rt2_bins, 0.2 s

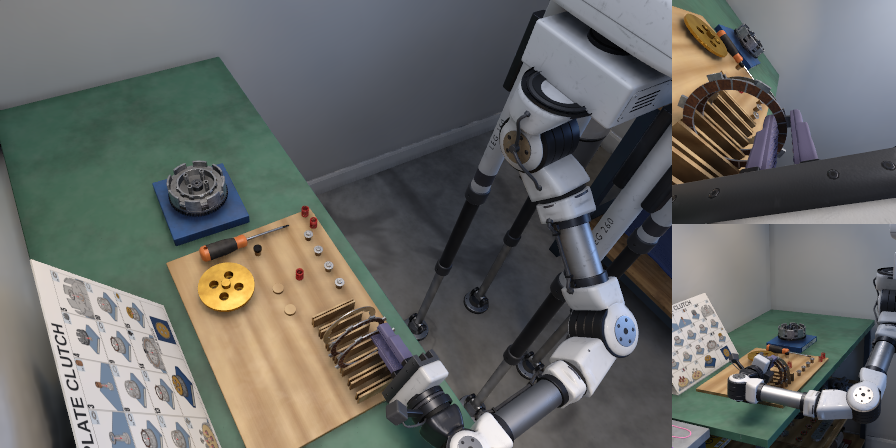R 618 125 130, 0 -100 -1, -38 -1 93, 16. Base. Camera 932 410 933, -35 -52 -78, -87 49 7

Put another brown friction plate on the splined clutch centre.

0 128 128 149 128 128 128 255 128 128 128
